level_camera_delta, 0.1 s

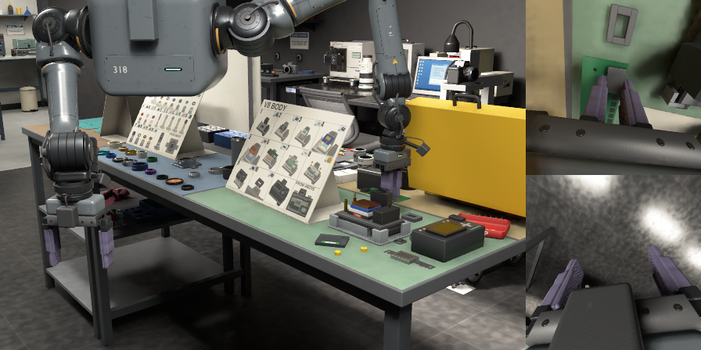R -351 437 1054, 0 100 0, -99 0 15, 94. L 332 458 1520, 0 100 0, -79 0 -61, 21. Base. Camera 1393, 0 26 97, 100 2 0

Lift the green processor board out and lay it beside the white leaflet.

R500500500 L497526509500500500479 B500500500
